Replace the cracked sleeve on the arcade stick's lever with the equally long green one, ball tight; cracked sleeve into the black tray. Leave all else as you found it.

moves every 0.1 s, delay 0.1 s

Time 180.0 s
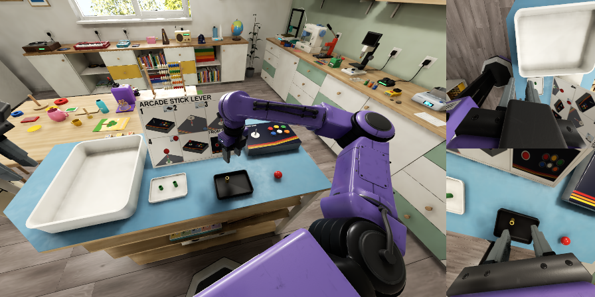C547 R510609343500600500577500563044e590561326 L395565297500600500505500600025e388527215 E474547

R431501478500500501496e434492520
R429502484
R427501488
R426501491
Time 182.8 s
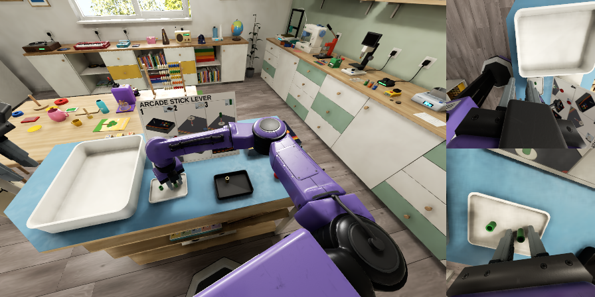C547 R452640331500600500577500563031e535573333 L395565297500600500505500600025e388528215 E474547

hold
R500499500500500500478
hold
hold
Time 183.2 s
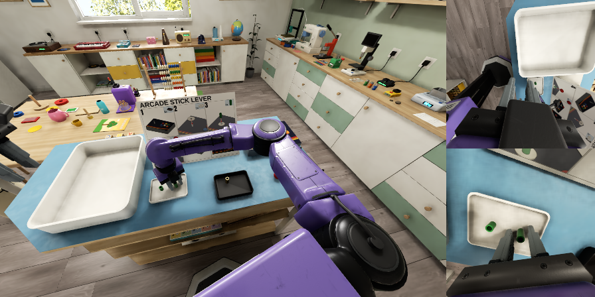C547 R452640331500600500577500563023e535574333 L395566297500600500505500600025e388528215 E474547

R500500500
R500498500
R500486500
R501471500
R505453500
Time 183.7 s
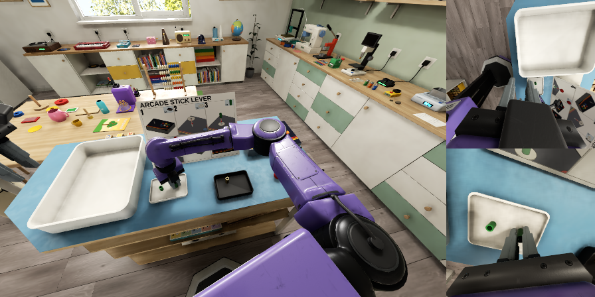C547 R452640331500600500577500563013e535573333 L395566297500600500505500600025e388528215 E474547

R512443500e513469500
R526442502e527471502
R541449503
R556463504
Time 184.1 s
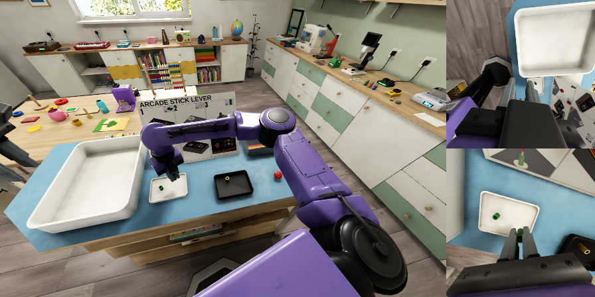C547 R455623331500600500577500563013e539563334 L395565297500600500505500600025e388528215 E474547

R566477504
R571488505e568497499
R573493506
R573495509
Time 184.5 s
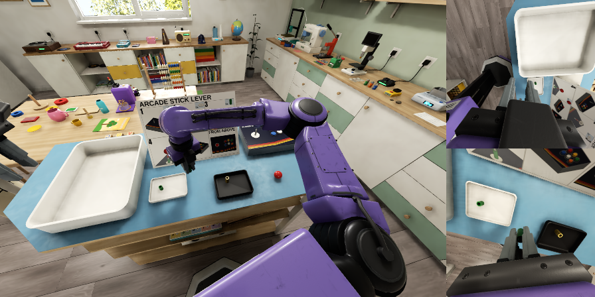C547 R473613332499600501577500563013e558558334 L395565297500600500505500600025e388528215 E474547

R572496512
R571496518
R569496524e561511477
R566496532e554514476
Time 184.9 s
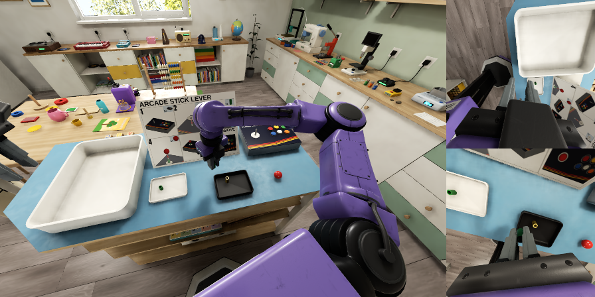C547 R495611336499600500577500563013e580560330 L395565297500600500505500600025e388528215 E474547

R563496537e546513476
R559496544e538512478
R555496549e528509482
R550496554e518508488
